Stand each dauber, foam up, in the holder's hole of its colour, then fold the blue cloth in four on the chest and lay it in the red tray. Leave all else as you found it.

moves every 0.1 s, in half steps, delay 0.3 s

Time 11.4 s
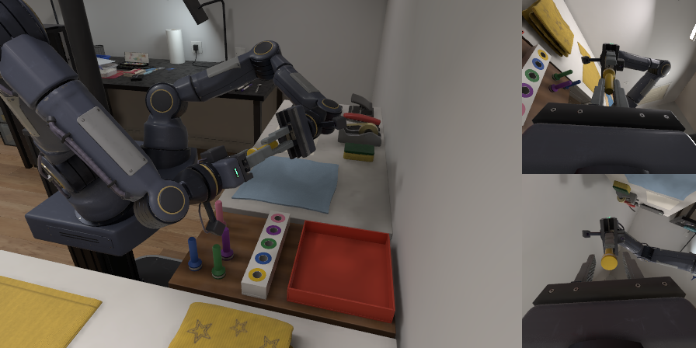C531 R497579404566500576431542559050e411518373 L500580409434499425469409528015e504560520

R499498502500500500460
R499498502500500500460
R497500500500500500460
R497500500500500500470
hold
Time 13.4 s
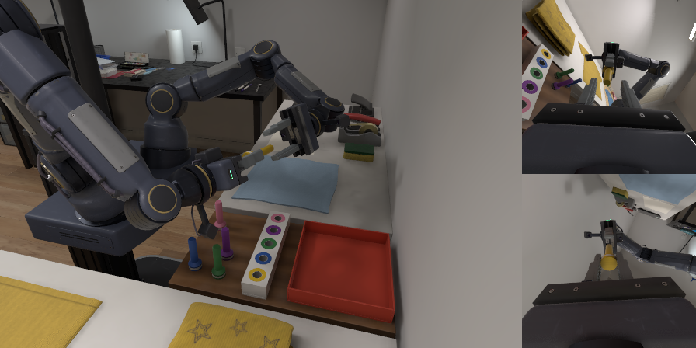C531 R493580399565509575429542557027e406516376 L504580413434502424467409526044e504558523

R496512465470500525500 L508508513521500481500
R501514464471500526500 L510508514521500481500
R504512466471500526500 L510508514521500481500
R506512467471500524500 L510510514522500483500
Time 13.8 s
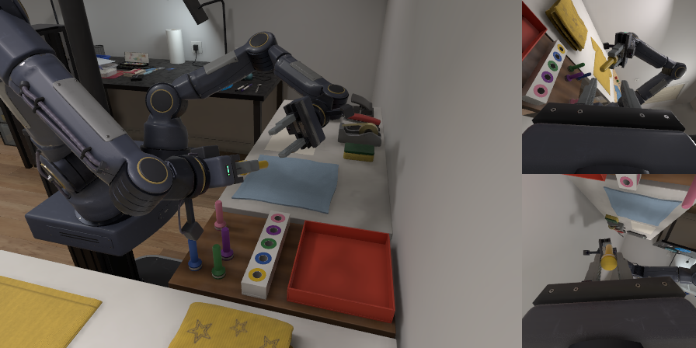C531 R492583391560539570420539546027e402513380 L507582417436522426455412513044e500551522

R507512466470500525500 L510510514523500482500
R507514466470500525500 L510510514521500481500
R507512466471500524500 L510512514521500481500
R506514467471502524500 L510514514521500481500
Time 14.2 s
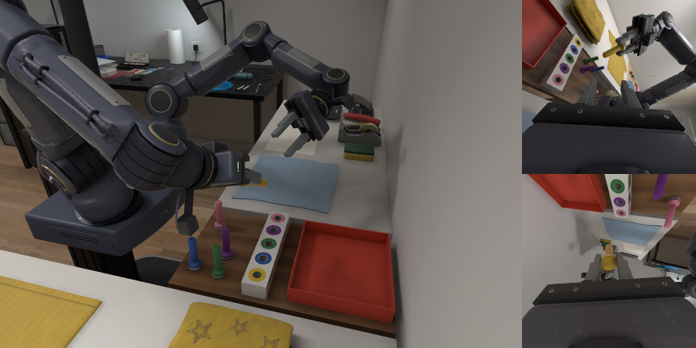C531 R493586385552560561415534540027e402513381 L509584419440539430445416501044e497544520

R506516467470502525500 L508514513521500481500
R506518467470500525500 L508516513521500481500
R505522469471500524500 L508518513523500482500
R502526472473500525500 L506512509518500486500
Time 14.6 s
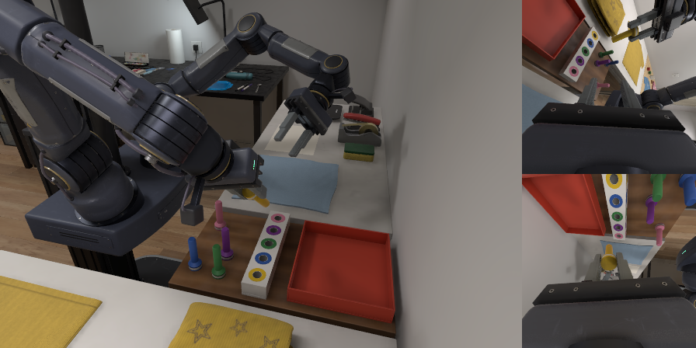C531 R495589377539580545409525534027e407513381 L512587422446557438434426489044e493539517

R500528476471500526500
R499530480470500525500
R498532486470500525500 L499500502
R494534488470500525500
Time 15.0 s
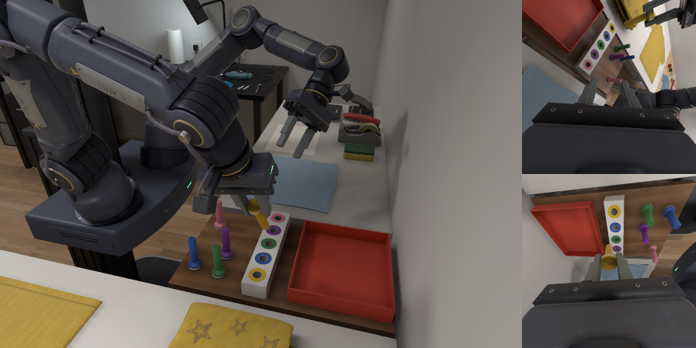C531 R496595370521595525405513530027e414514382 L513590423454571446426436479044e491535514

R494536491471500524500
R495538494478500517500
R496544499
R497536500
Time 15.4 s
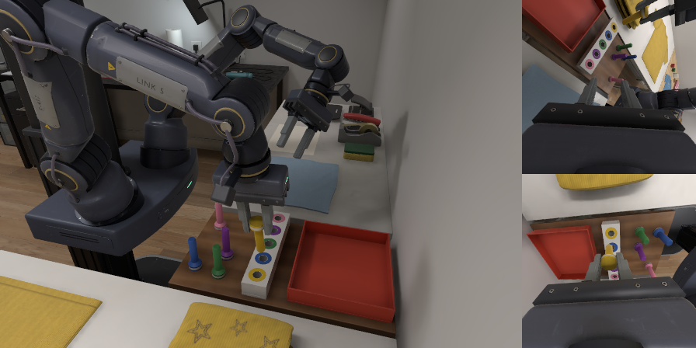C531 R495602367503600504404502528027e423516384 L513590423454571446426436479044e491535514

R497518500
hold
hold
hold
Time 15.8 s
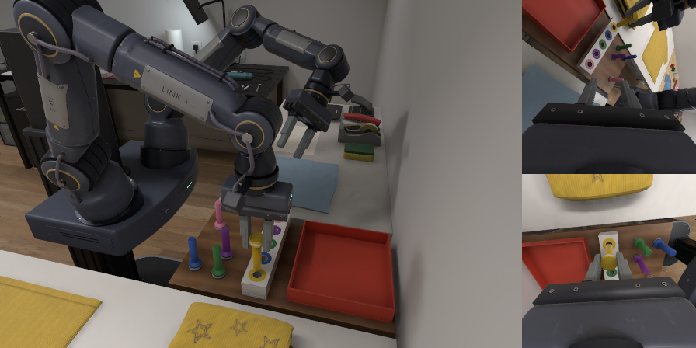C531 R495609366500600500404500528027e427517384 L513590423454571446426436479044e491535514

hold
hold
L496500499
hold
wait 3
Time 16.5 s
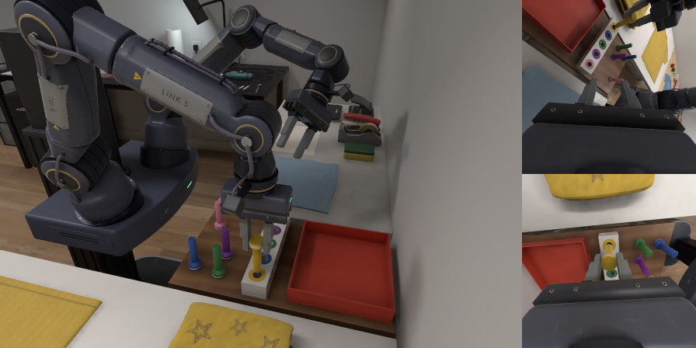C531 R495610366500600500404500528027e427517384 L513590423454570446426436479044e491535514

R499502502
R499508502
R499512502
R499510502
R499510502
